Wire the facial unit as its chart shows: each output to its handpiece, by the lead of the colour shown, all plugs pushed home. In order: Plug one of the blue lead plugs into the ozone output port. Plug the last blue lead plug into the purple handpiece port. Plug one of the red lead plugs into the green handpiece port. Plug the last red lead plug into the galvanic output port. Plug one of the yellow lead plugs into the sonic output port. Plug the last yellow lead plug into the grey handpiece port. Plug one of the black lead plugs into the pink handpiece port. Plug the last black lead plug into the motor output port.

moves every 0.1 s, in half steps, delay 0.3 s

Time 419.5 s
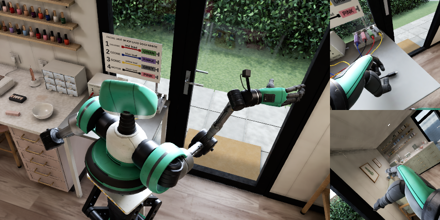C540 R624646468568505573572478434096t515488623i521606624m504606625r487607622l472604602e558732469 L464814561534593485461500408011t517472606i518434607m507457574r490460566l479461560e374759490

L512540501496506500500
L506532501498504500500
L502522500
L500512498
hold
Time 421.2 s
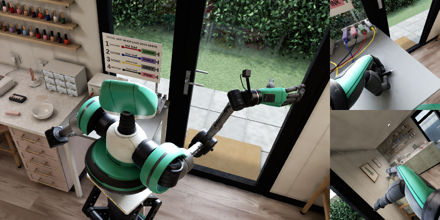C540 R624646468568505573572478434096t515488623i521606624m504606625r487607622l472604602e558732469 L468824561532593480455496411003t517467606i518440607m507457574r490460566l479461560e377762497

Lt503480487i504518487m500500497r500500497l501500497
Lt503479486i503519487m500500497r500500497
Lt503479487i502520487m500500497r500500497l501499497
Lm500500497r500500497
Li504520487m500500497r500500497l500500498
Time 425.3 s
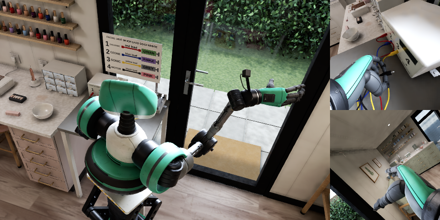C540 R624646468568505573572478434096t515488623i521606624m504606625r487607622l472604602e557732469 L423815625525593526594483471001t517464606i521443607m507454561r490456555l478458550e407773524

hold
L506500524496488500500
L512500545490478501500
L515496549492482503500t502489495
L514498539496490502500t502487493i501513492
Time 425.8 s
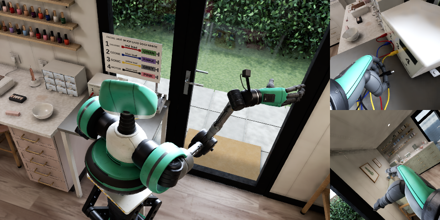C540 R624646468568505573572478434096t515488623i521606624m504606625r487607622l472604602e557732469 L423815625525593526594483472001t518465606i520443607m507454562r490456556l478458551e407773524

L509498527498494502500t503485491i502515490
L504496518t502487493i501513492
L501498510t502488494i502512493
L501498506t503490495i502510494
Lt503487494i502512492
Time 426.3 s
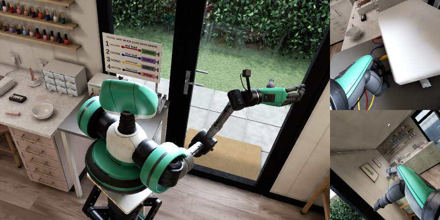C540 R624646468568505573572478434096t515488623i521606624m504606625r487607622l472604602e558732469 L427815636521595523597483485001t518464606i519443607m507454562r490456556l478458551e418767537

Lt504485492i503514491
Lt504481489i503517487
L499498494t505479488i504519486
L494500482t505478486i505520485
L491502469t504479487i505519486
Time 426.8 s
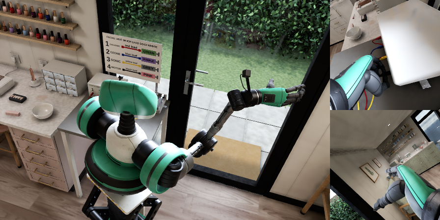C540 R624646467568505573572478434096t515488623i521606624m504606625r487607622l472604602e557732469 L426815636520595524597483485001t517464606i519443607m507454562r490456556l478458551e419766538

L489500463t502484491i503516489
L489498463t502488494i503512492m500500499r499500499l500500499
L491500469t501490495i502511493
L496502480t501491496i502509494
Lm500500501l501500500
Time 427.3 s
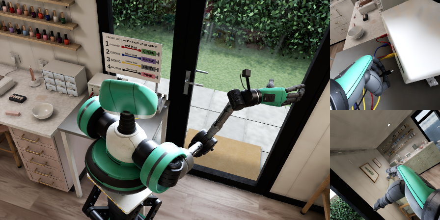C540 R624646468568505573572478434096t515488623i521606624m504606625r487607622l472604602e558732469 L424815630520595524597483485000t519464606i519443607m507454562r490456556l478458551e415770533

L500500500r500500501
hold
hold
hold
hold
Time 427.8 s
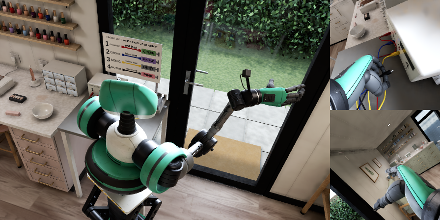C540 R624646468568505573572478434096t515488623i521606624m504606625r487607622l472604602e557732469 L424815626521595524597483485001t519465606i519443607m507454562r490457556l478458550e412772529

L504500518504514498500
L509500533506526497500
L510500539506524499500t501490495i502511494l500501501
L510500539504516500500t501487493i503513492
L507500531t501485492i503515491
L506498520t502483490i504516489
L505498508t502483491
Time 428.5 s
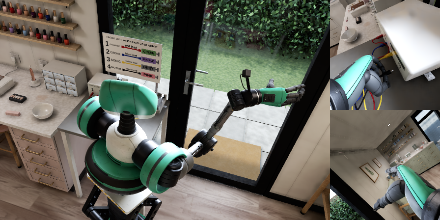C540 R624646468568505573572478434096t515488623i521606624m504606625r487607622l472604602e557732469 L425815632525594524594482471001t519465606i519443607m507454562r490457556l478458550e412770531

Lt502488494i503512492r500500499l501499500
Lt502485493i503514491
Lt503483491i504516489
Lt503480488i504519486
L505498506500492496500t504479487i505520485
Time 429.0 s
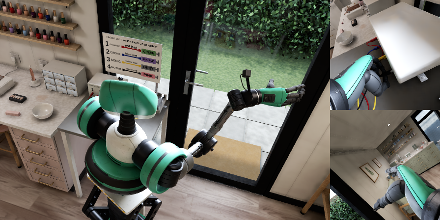C540 R624646467568505573572478434096t515488623i521606624m504606625r487607622l472604602e557732469 L426815636526594523593482468001t518464606i519443607m507454562r490457556l478458551e414768535

L507498511495484494500t504478487i505521485
L509498515495482494500
L510498517498484496500
L508496517
L508494517
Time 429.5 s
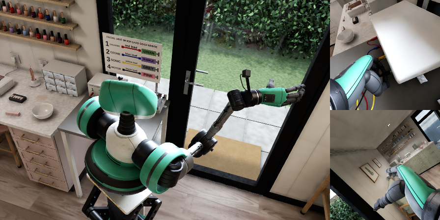C540 R624646467568505573572478434096t515488623i521606624m504606625r487607622l472604602e557732469 L427815637526594524594480474000t517464605i519443607m507454562r490457556l478458551e417768536

L505498514498500500500
L507498513
hold
Lt505478485i505521485
hold
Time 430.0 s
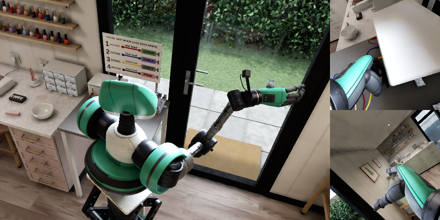C540 R624646467568504573572478434096t515488623i521606624m504606625r487607622l472604602e557732469 L428815638526594524596478481000t515464605i519443607m507454562r490457556l478458551e420766539

hold
L503500508504510502500t505483490i504517489
L498500502507520505500t502494497i501507497
L496502500505520506500t500501500i500501500e470506485
L498502500502514504500t500501500i500499500
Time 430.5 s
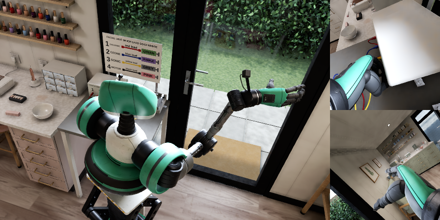C540 R624646467568504573572478434096t515488623i521606624m504606625r487607622l472604602e557732469 L428815639526594523596478481000t514463605i518443607m507454562r490457556l478458551e420765540

L500502500t500501500i500498499
Lt500503501i500498499
Lt499506500i499494500m500501502r500501501l500501501
Lt501508501i499493500m500502506r500501502l501503503
Li499495500m500502507r500502506l501503504
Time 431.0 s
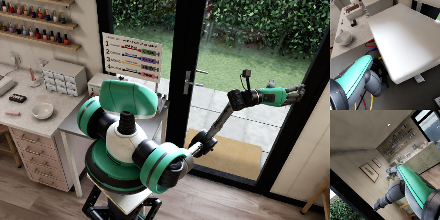C540 R624646468568505573572478434096t515488623i521606624m504606625r487607622l472604602e558732469 L428815639526594524593482468003t515465605i518440608m507454562r490457556l478458551e415767537

Lt502501500i500499500m500501507r500501504l501501505
L498498498t502499500m500500505r500501506l500500504
Lm500500504r500501505l500500502
Lr500502503l500500502
Lr500500502
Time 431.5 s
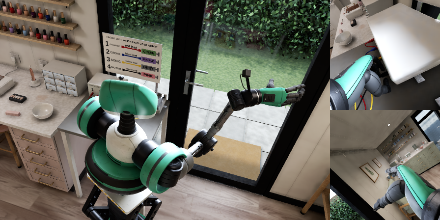C540 R624646468568505573572478434096t515488623i521606624m504606625r487607622l472604602e558732469 L427815639526594524593482468013t516473606i517434607m507457570r490459560l479461555e415767536

Lr500500501l500500502
Li500499501
L500488496l501500501
L497470488
L496448482500504496500
L500430478497508492500
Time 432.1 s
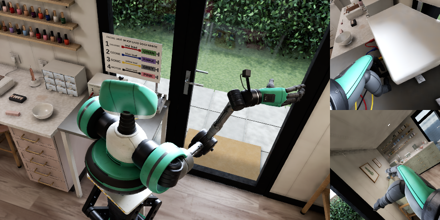C540 R624646468568505573572478434096t515488623i521606624m504606625r487607622l472604602e558732469 L427815638526594524593482468012t517472606i518434608m507457574r490460566l478461559e415767536

L508414477495514484500
L518406476491524473500
L522408480489528469500
L523418484489528469500
L521434488491526473500e496480518
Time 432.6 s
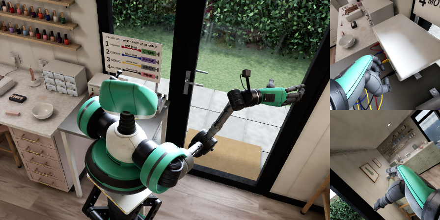C540 R624646468568505573572478434096t515488623i521606624m504606625r487607622l472604602e558732469 L428800634533592521590476464012t517472606i518433608m507457574r490460566l479461559e410767534

L517450492492520479500
L510468495495512486500
L506486497
hold
hold
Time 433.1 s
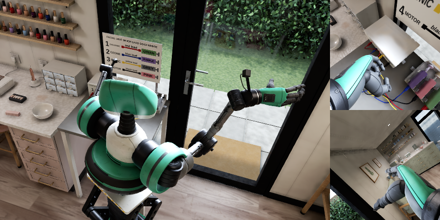C540 R624646468568505573572478434096t515488623i521606624m504606625r487607622l472604602e557732469 L434780629558582503571452448012t517472606i518433608m507457574r490460566l479461559e408763538

hold
hold
hold
hold
L500500500
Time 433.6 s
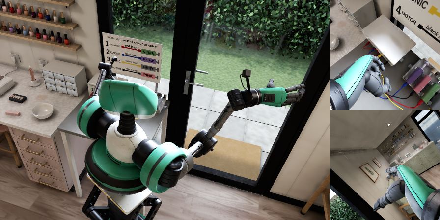C540 R624646468568505573572478434096t515488623i521606624m504606625r487607622l472604602e557732469 L435778629560580501568450447012t517472606i518433608m507457574r490460566l479461559e409763538

hold
hold
L500500500
hold
hold
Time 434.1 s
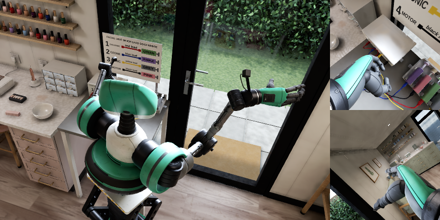C540 R624646468568505573572478434096t515488623i521606624m504606625r487607622l472604602e557732469 L435778629560580501568450447012t517472606i518433608m507457574r490460566l479461559e409763538

done
